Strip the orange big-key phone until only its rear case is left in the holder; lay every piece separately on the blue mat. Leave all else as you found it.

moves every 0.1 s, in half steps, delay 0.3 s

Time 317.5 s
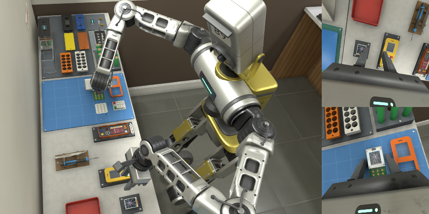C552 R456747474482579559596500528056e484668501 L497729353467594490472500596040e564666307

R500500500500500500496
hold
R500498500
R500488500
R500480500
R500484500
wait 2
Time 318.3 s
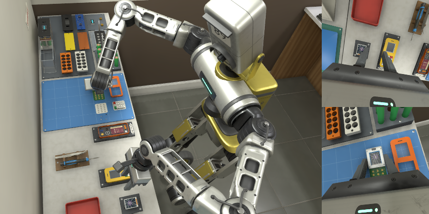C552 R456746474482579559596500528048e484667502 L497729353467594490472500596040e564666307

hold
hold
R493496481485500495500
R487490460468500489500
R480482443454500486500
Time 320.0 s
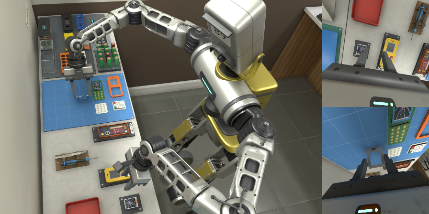C552 R444739449517582445596500528048e493680520 L497729353467594491472500596040e564666307

R497502514456500487500
R497502510463500488500e496528489
R498502507470500490500
R500500504483500496500
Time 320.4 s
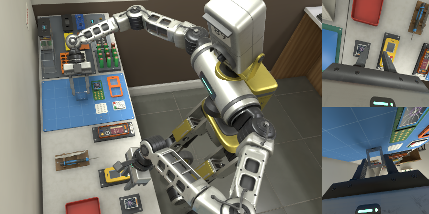C552 R443739452522561424596500528048e495686521 L497729353467594490472500596040e564666307

hold
R500498500500500500500
R500500500
hold
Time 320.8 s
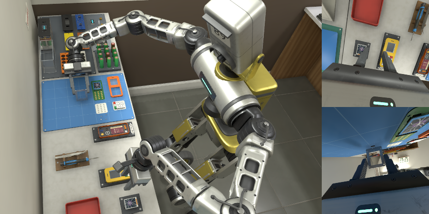C552 R443739453525545414596501528048e494691520 L497729353467594490472500596040e564666307

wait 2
R504498488517500504500
R507496478533500509500
R509494469546500514500
R512500465556498517500
R513502463563498519500
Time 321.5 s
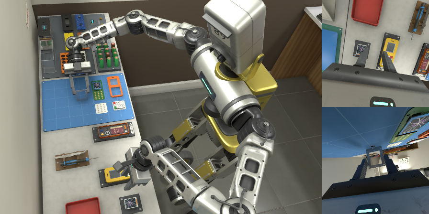C552 R443739452525549416596500528048e494690520 L497729353467594490472500596040e564667307

R512502463564500520500
R508504471564500520500
R505508479564500520500e466450429
R504512483564502520500e467450416
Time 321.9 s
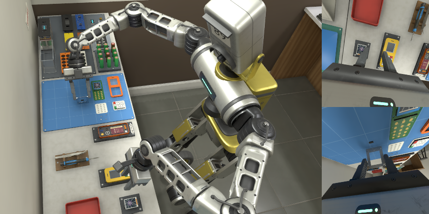C552 R445739445518580443596499529048e492680519 L497729353467594490472500596040e564666307

R505514485564502520500
R504516488564500520500
R502516489564500520500
R503516490560500517500
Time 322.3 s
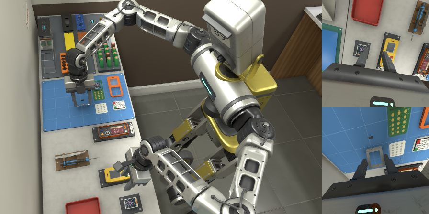C552 R447741440504599486596500529048e485669504 L497729353467594490472500596040e564667307

R503516492553500516500
R502516495542500514500
R501514497530500510500
R499512498522500507500
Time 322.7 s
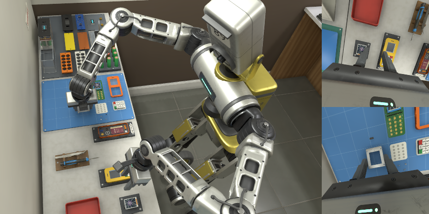C552 R447744437491594533596500528048e481666480 L497729353467594490472500596040e564667307

R501510497517500504500
R502506499510500503500
R500502500503500501510
R500500500500500500508
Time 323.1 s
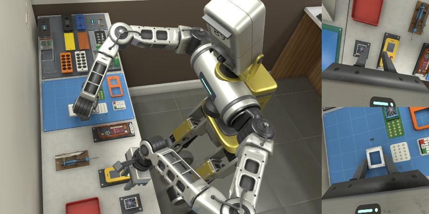C552 R447747436483581557596500528048e482670464 L497729353467594490472500596040e564667307

R500500500
hold
hold
hold
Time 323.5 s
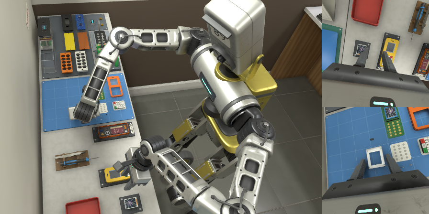C552 R448748436483579559596500528057e482671463 L497729353467594490472500596040e564667307

hold
R502488516493500498500
R506478538483500496485
R511482567470500490500
R516496586460500485500
R519504598454500486500
